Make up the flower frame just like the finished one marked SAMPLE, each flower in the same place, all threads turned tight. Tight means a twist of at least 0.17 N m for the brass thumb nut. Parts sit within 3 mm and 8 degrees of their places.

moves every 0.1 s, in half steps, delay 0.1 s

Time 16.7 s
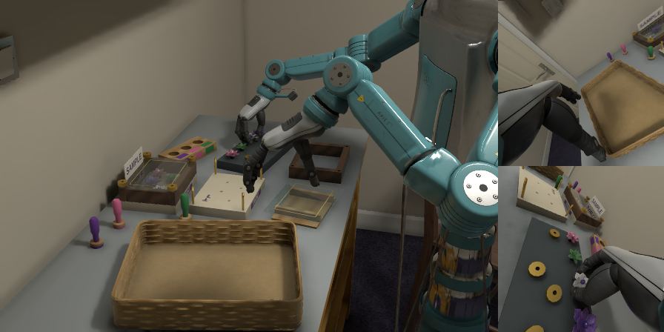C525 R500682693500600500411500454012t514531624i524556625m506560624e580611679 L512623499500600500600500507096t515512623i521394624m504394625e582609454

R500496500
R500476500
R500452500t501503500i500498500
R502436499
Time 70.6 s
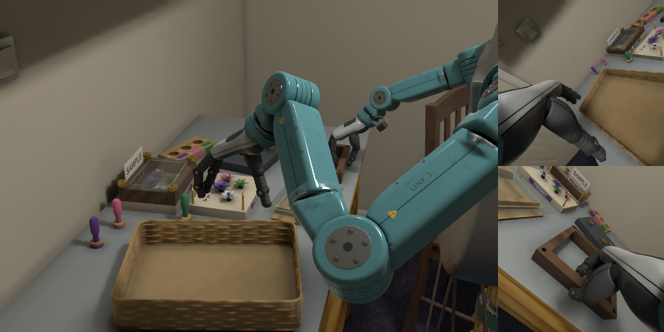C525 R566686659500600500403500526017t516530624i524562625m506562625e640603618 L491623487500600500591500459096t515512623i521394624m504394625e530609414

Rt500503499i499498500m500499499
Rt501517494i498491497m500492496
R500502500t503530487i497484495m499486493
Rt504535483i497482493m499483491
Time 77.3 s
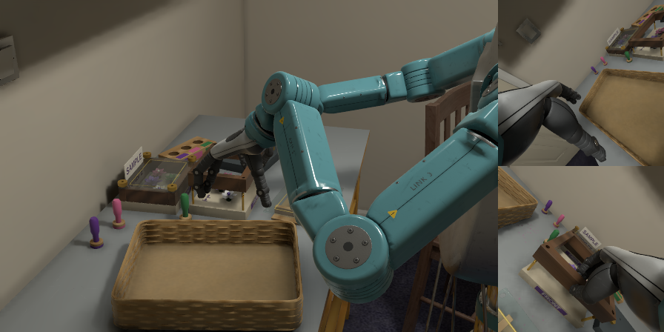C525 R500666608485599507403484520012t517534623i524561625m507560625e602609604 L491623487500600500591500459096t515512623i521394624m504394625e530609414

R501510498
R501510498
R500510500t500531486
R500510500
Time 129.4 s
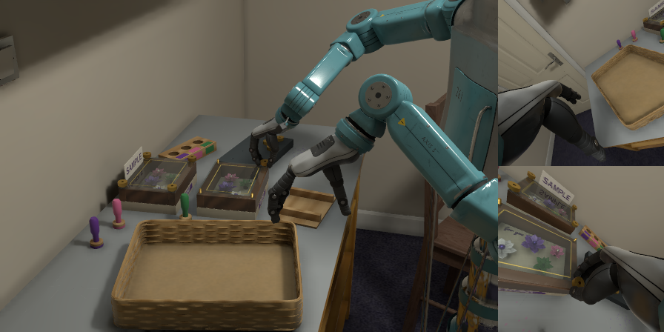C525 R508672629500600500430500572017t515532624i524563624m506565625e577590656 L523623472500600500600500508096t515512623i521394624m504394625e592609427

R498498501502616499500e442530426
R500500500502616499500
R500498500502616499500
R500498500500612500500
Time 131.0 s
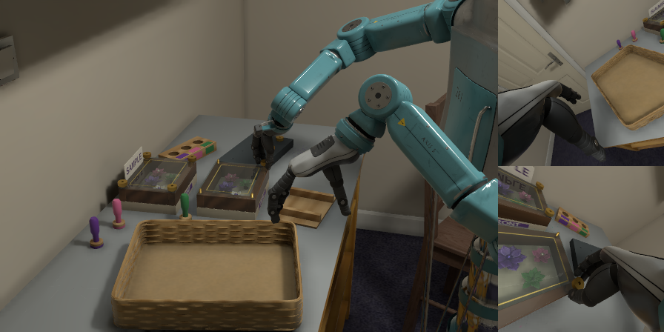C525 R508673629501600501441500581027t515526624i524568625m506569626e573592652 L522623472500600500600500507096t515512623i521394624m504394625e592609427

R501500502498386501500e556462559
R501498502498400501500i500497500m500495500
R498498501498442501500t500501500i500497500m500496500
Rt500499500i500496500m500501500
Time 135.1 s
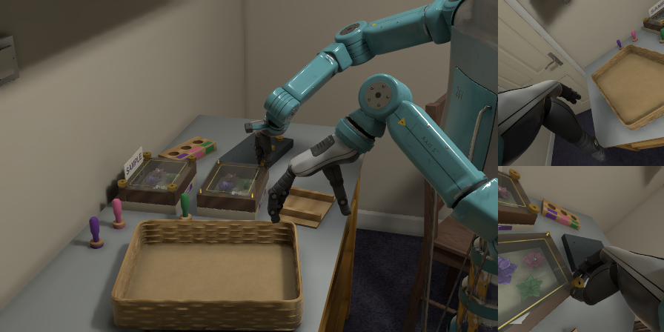C525 R508673629500600499488501599016t514531624i524562625m506564624e568596645 L523623472500600500600500508096t515512623i521394624m504394625e592609427

R497498499502612499500
R499498498500604500500
R499498498500582500500t503511497i499495498m499494498
R501498497500544500500t500501500i500499500m500499500
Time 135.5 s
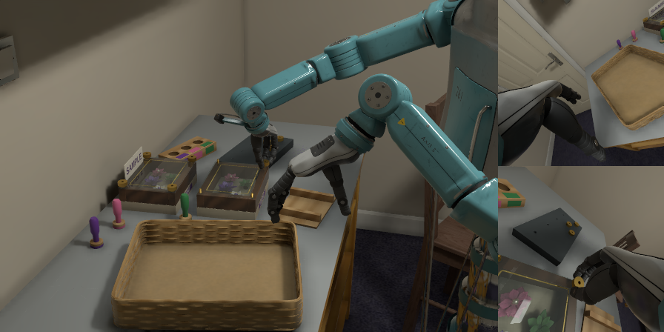C525 R508673630500600499561500579016t514532624i524562625m507564625e559600627 L522623472500600500600500508096t515512623i521394624m504394625e592609427

R499498498501498502500t500499500i500500499m500501500
R499498498501448502500t499498500i500501500e516494549
R501500497500412500500t500498499i500501499m500501499
R502500499499396498500t500497500i500502500m500502499
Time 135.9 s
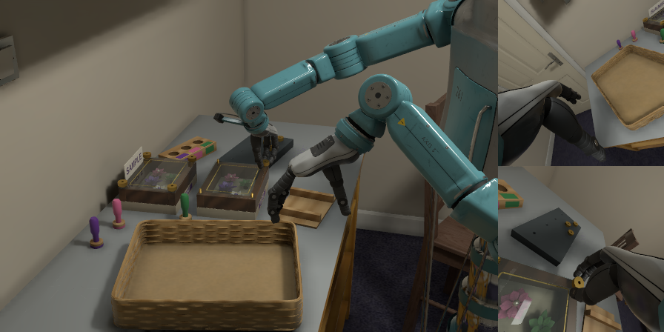C525 R508672630500600500549500587021t514530624i524565625m506567625e558600627 L523623472500600500600500507096t515512623i521394624m504394625e592609427

R502500499500390500500i500502500m500502499
R502500499500388500500t500498500m500502500e547472582
R503502501500388500500t500498500m500501500
R503500501499388498500t501498500i499502500m500500501
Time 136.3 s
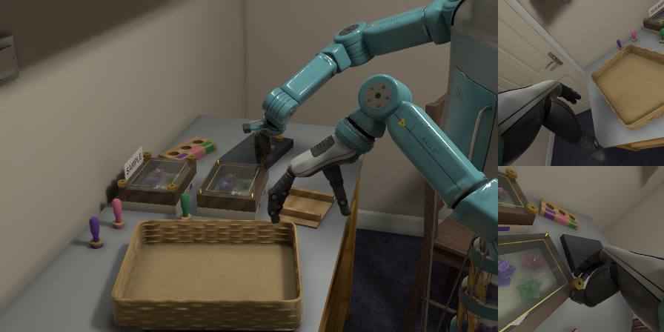C525 R508673629500600501470499595025t514527624i524567625m506569624e567596644 L523624472500600500600500507096t515512623i521394624m504394625e592609427

R502500499499388498500t502502501i499497500m500498501e556462566
R500500500498388501500t501504501i500496501m500496501
R500500500498398501500i500496500m500495500
R501500502498438501500t500504500i500496500m500495500
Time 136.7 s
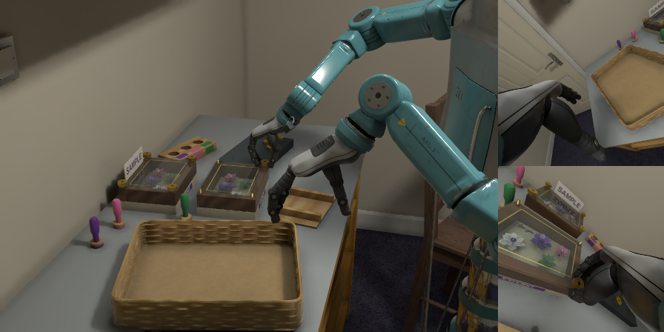C525 R508673629500600501410500543022t515529625i524564626m506566626e579589658 L523623472500600500600500507096t515512623i521394624m504394625e592609427

R499500503497478499500t500506498i499497499m500498499
Rt501513496i499493498m500495498
Rt502521493i498490497m499492496
Rt502521493i499490497m499491496
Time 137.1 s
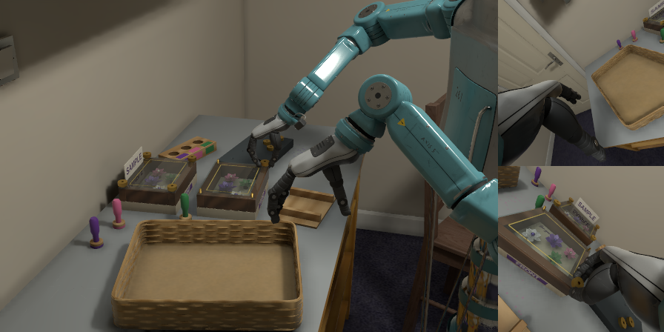C525 R509673630501600501403500525018t515531624i524563625m506564625e583587661 L522624472500600500600500507096t515512623i521394624m504394625e592609427

Rt502522492i498489496m499490496
R497500499500510500500
R497500499500550500500e476512480
R497500499500592500500
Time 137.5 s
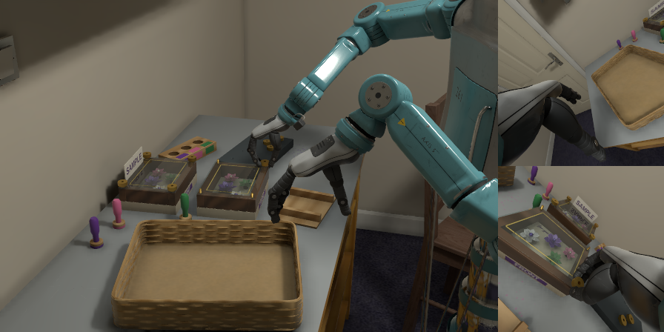C525 R508673630501600500405501532016t515531624i524562625m505563625e582587661 L523623472500600500600500507096t515512623i521394624m504394625e592609427

R496500500501612502500
R497500499503614501500e440534434
R497498499502614499500
R497498499502616499500
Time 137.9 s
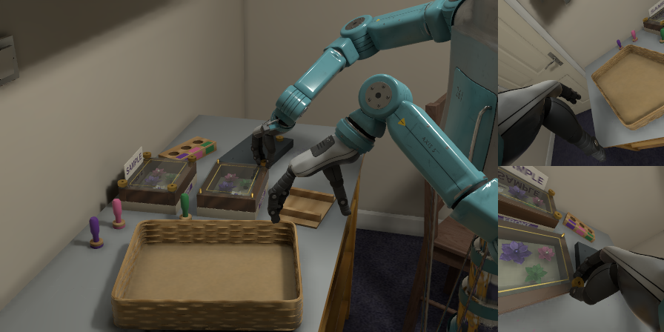C525 R508673629500600500456500590016t514531624i523562625m505563625e572593651 L523623472500600500600500508096t515512623i521394624m504394625e592609427

R497500499500616500500
R499500498500614500500e452520417
R499500498502608499500
R497500499502600499500t503518494i499491497m500492497
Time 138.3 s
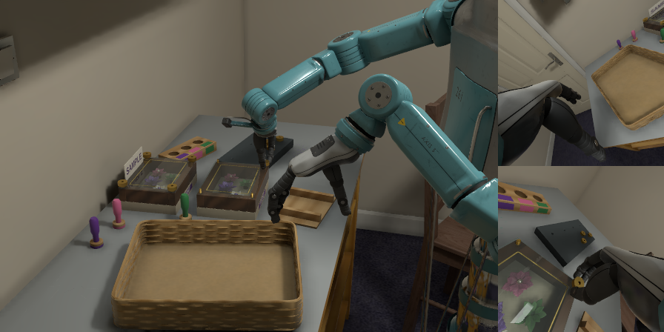C525 R508673630500600499546500589016t513532624i523562625m505564625e560600630 L522623472500600500600500507096t515512623i521394624m504394625e592609427

R501500497502566499500t501507498i500496499m500496499
Rt500499500i499500500m500499500
R499500498500474500500t500498500i499501500m500501500
R501500497500430500500t500498500i499501500
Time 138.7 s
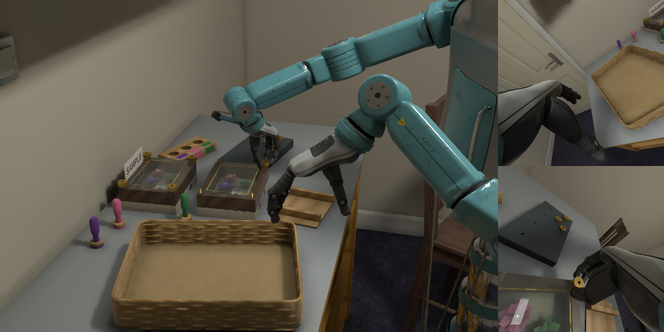C525 R508673630501600500568500574019t513531624i524564625m505565626e556600622 L522623472500600500600500507096t515512623i521394624m504394625e592609427

R501500497500404500500t500498500i500501499m500502499e538488583
R502500499500392500500t500496500i500503499m500503499
R502500499500388500500m500503499
R503502501499388498500t500497500i500502500m500502500e548470581
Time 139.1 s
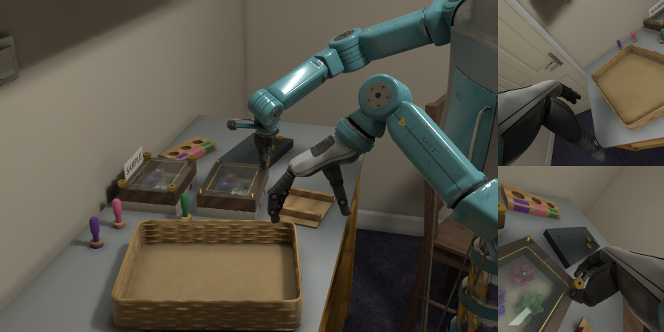C525 R507673629500600501503499600025t513528624i523566625m505568625e563598637 L522623472500600500600500507096t515512623i521394624m504394625e592609427

R503502501497388499500t501498501i500501501m501500501
R503500501497388499500
R502500499498388501500t502505500i500497500m501496500e555464562
R500500500498388501500t501507500i500495500m500495500
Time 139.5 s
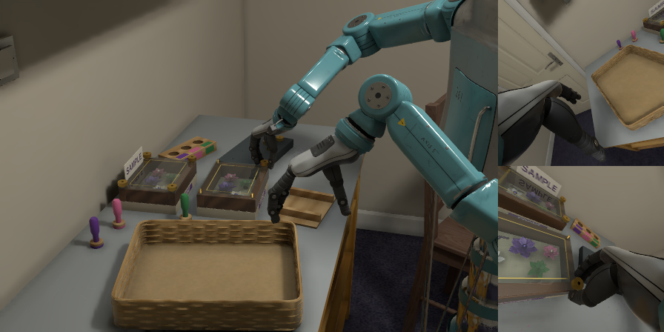C525 R508673630501600501428500569028t514525625i523568625m506569625e574592653 L523623472500600500600500507096t515512623i521394624m504394625e592609427

R500500500498412501500m500495500
R498500501498456501500t500501500i500496500m500495500
R498500501500512500500t500504499i500499500m500498499
R497500499499568498500t500513496i500496499m500495498
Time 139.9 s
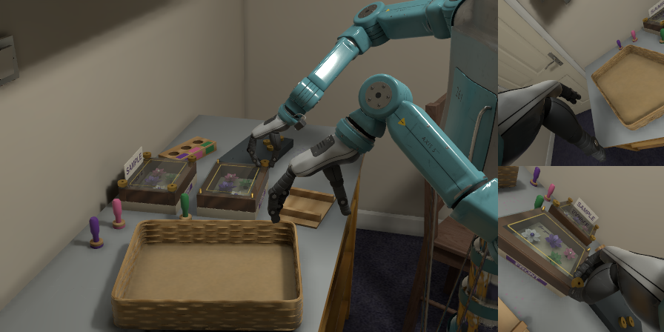C525 R508673630500600501404500527020t516529625i524564625m506564626e582587661 L523623472500600500600500507096t515512623i521394624m504394625e592609427

R497502499500602500500t501522492i499492497m500492496e450528454
R498500501500614500500t502522492i499492497m499490495
R498500501500616500500t503522492i498491497m499488495
R498500501500616500500
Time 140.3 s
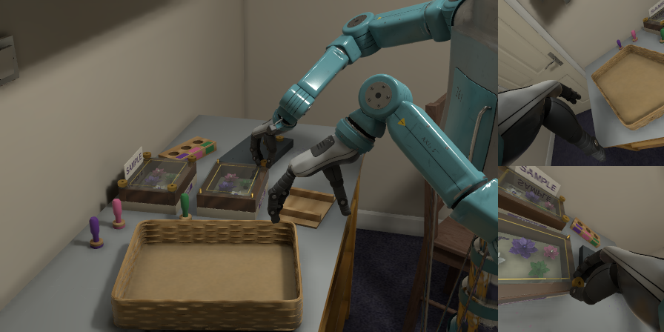C525 R508673629500600499445501584017t515532624i524562625m506565625e574592653 L522623472500600500600500508096t515512623i521394624m504394625e592609427

R498500501502616499500e446528421
R498500501502616499500
R500500500502610499500
R500500500502604499500
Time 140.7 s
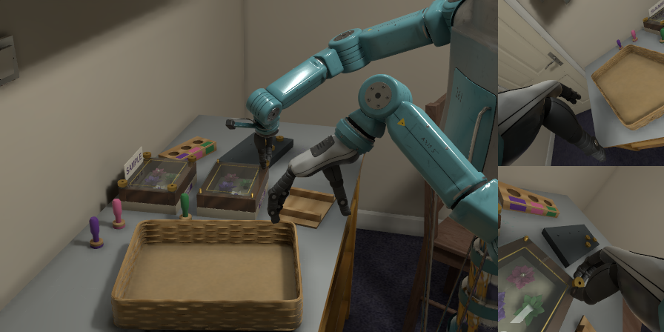C525 R508673630500600499527501596016t514532624i523563625m506565625e563599637 L522624472500600500600500507096t515512623i521394624m504394625e592609427

R499500498502586499500t503514496i499494498m500492497
R501500497502550499500t501503499i500498499m500498499
R501500497501504502500t500499500i500500499m500501500
R500500500501452502500t499498500i500501500m500502500e517496546
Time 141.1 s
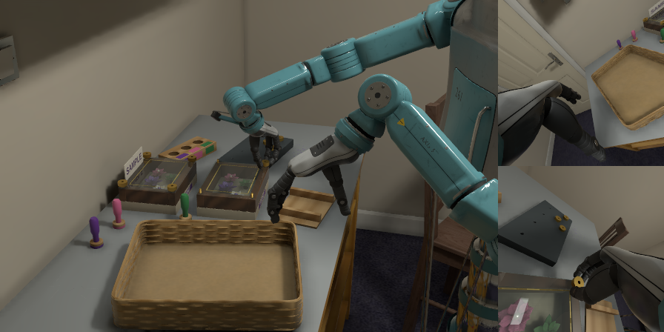C525 R508673630501600500570500571018t514532624i524564625m506565625e556600622 L522623472500600500600500507096t515512623i521394624m504394625e592609427

R500500500500416500500t499498500i499501500m500502500
R500500500500396500500t499497500i499501500m500502500
R502502499500390500500t499497500i500502500m500503500
R503502501499388498500i500502500m500502500e545472583
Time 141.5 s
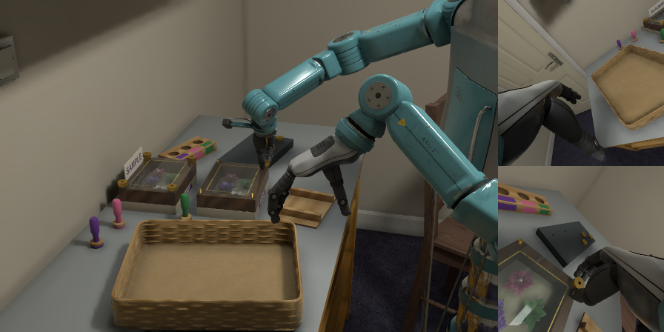C525 R507673629500600501516499599023t514529624i523566625m506568625e562599634 L522623472500600500600500507096t515512623i521394624m504394625e592609427

R503502501499386498500t500497500i500501500m500501500
R503502501498386501500m500499500
R501500502498388501500t501501501m501498500e557464568
R501500502499388498500t501504501i501497501m501495500
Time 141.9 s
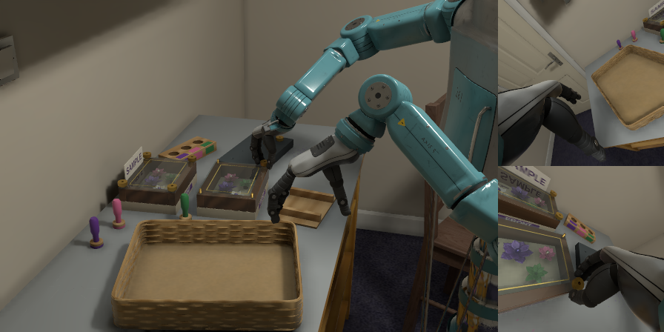C525 R508673629500600501437500578027t514526624i523567625m506569625e572593651 L522623472500600500600500507096t515512623i521394624m504394625e592609427

R500500500499392498500t501504500m500495500
R501500502498428501500t501504500i500496500m500495500
R499502503498470501500t501504499i500498499m500499499
Rt501512497i499496499m500495498
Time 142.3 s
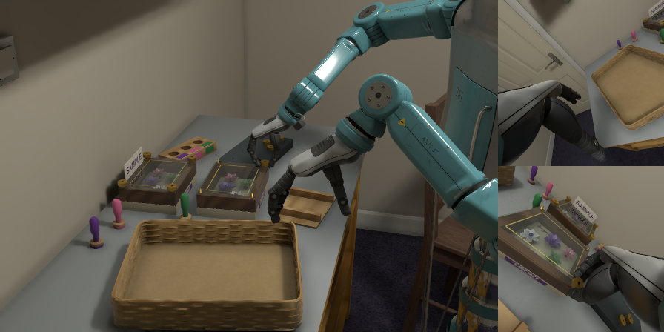C525 R508673630500600501404500526020t515530625i524564626m506565626e582587661 L523623472500600500600500507096t515512623i521394624m504394625e592609427

Rt501518494i499494498m500493497
Rt501519494i499493498m499492497
Rt501520493i499492497m499491496
R497500499500506500500t501521492
R496500500500542500500e480508484
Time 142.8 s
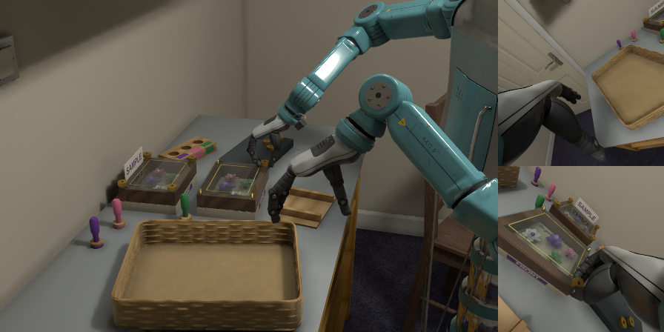C525 R509673630500600500403500525017t515532624i524563625m506564625e583587661 L523623472500600500600500507096t515512623i521394624m504394625e592609427

R496500500500586500500
R496500500501610502500
R496500500501614502500e439534437
R497500502502614499500
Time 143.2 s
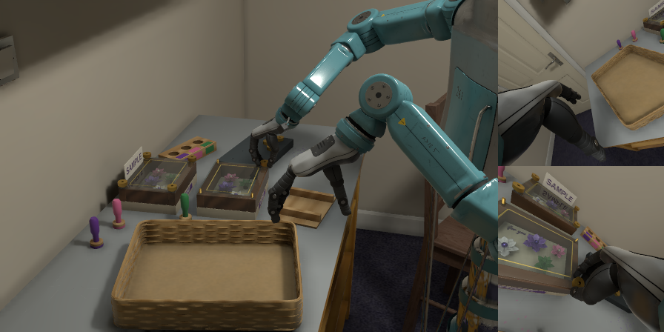C525 R508673629500600500428500569016t514532624i524562624m506564625e576591655 L523623472500600500600500508096t515512623i521394624m504394625e592609427

R497500502502616499500
R498500501502616499500
R498500501502616499500t508520493m500490496e453520414
R500500500500610500500t511519494
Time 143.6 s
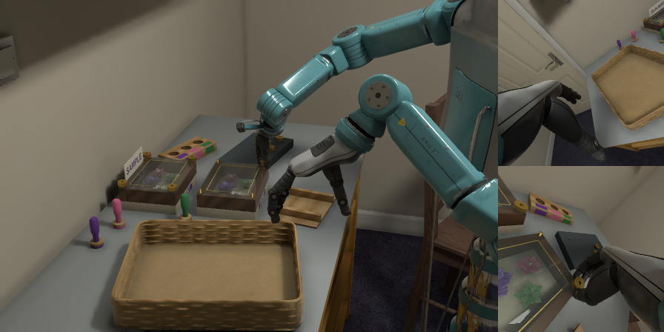C525 R508673629500600500503500600015t508533623i524562624m506565625e565598639 L523623472500600500600500508096t515512623i521394624m504394625e592609427

R498500501503604501500t509518494
R500500500502576499500t503509498i499496499m500495498
R499500498500536500500t498500500i500499500m499500500
R499500498500484500500t497499500i500500499m500501500
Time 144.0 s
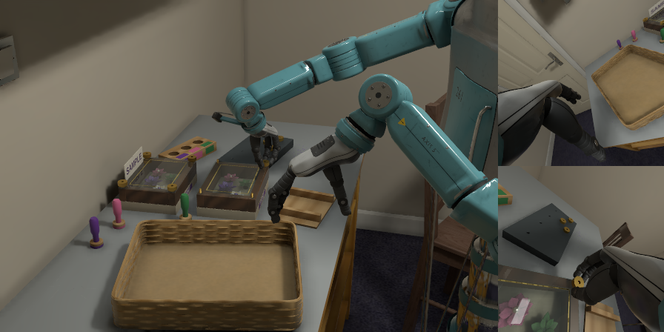C525 R508673630500600500567500574016t512533623i524563625m506565625e557600623 L523623472500600500600500508096t515512623i521394624m504394625e592609427

R499500498501436502500t498498500i500501500m500502500
R502500499500406500500t499498500i500501500m500502500e534490580
R503502501500394500500t499497500i500502500m500503500
R503502501500390500500
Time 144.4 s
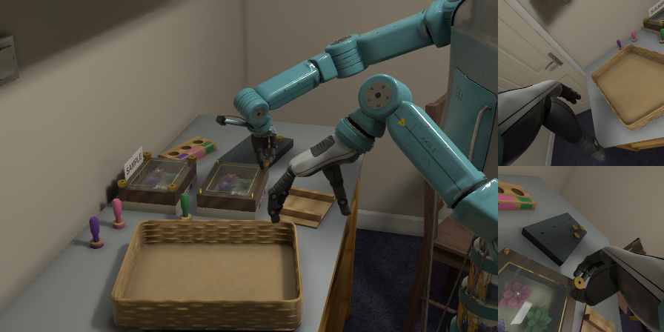C525 R507673629500600500537500593021t510531624i525565625m505568625e561600632 L523623472500600500600500507096t515512623i521394624m504394625e592609427

R503502501500388500500i500500499m500500499
R503502501500388500500i500499500m500498500e551466577
R503500501500388500500m500498500
R500500500499388498500t506504501i499499502m501497501
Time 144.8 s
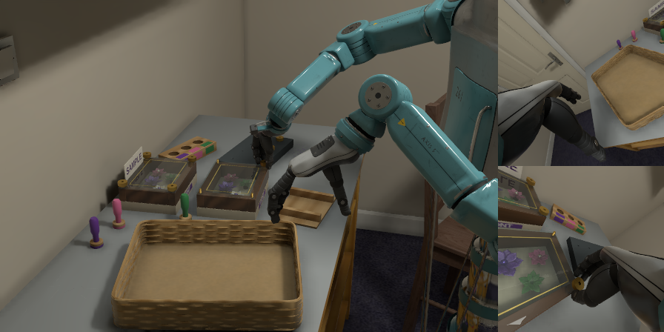C525 R508673630500600501457500590024t509528624i525566624m505569625e570594648 L523623472500600500600500507096t515512623i521394624m504394625e592609427

R500500500499386498500i499498501m501496500
R500500500498404501500t505499500i499497500m501495500e543468542
R499502503498446501500t502503499i500498499m500499499
R498502501498500501500t500511497i499495499m500496498
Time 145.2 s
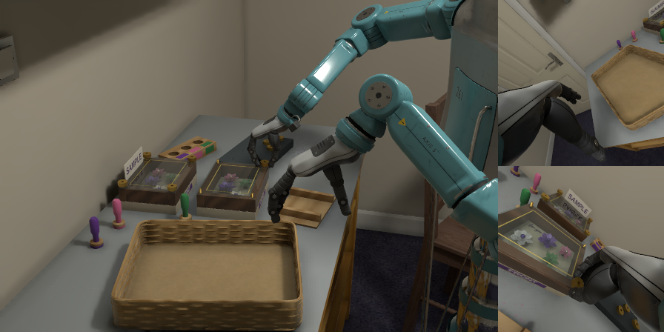C525 R508673629500600501406500533020t515529625i524564626m506565625e581587660 L523623472500600500600500507096t515512623i521394624m504394625e592609427

R498502501498558501500t500520494i499493498m500493497
R497502499500598500500t500521493i499492498m500492497
R497502502500614500500t502522492i499492497m499490496e442534442
R497502502500616500500
